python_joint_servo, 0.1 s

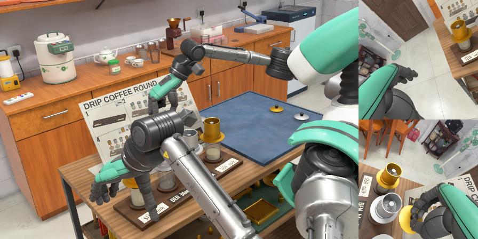R joints 107 16 -76 79 87 -71 12, 558 85 218, -1 -1 -100, 60 80 -1, 8, tips 15 35 124, 24 58 126, 7 57 125, -10 41 61, -21 40 55. L joints 114 114 -69 124 98 -85 11, 350 447 244, 0 0 -100, -100 1 0, 96, tips 15 12 123, 21 -106 124, 4 -106 125, -13 -107 122, -28 -104 102. Torso joints 200. Base. Camera -84 818 685, 56 -70 -43, -80 -60 -7
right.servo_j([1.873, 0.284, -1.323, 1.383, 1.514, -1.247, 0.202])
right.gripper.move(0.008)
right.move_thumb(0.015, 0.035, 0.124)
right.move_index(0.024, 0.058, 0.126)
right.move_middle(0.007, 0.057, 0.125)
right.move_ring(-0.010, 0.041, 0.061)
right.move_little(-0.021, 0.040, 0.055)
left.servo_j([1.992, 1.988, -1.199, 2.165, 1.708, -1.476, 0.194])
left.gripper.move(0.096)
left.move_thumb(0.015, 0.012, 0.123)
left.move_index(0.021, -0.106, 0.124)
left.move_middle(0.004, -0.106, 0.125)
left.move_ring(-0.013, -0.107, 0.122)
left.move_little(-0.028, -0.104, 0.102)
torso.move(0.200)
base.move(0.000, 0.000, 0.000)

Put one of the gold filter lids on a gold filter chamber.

right.servo_j([1.886, 0.115, -1.331, 1.248, 1.474, -1.231, 0.236])
right.gripper.move(0.000)
right.move_thumb(0.015, 0.040, 0.123)
right.move_index(0.023, 0.055, 0.125)
right.move_middle(0.007, 0.056, 0.125)
right.move_ring(-0.010, 0.041, 0.062)
right.move_little(-0.021, 0.040, 0.056)
left.servo_j([1.990, 1.988, -1.202, 2.165, 1.707, -1.473, 0.193])
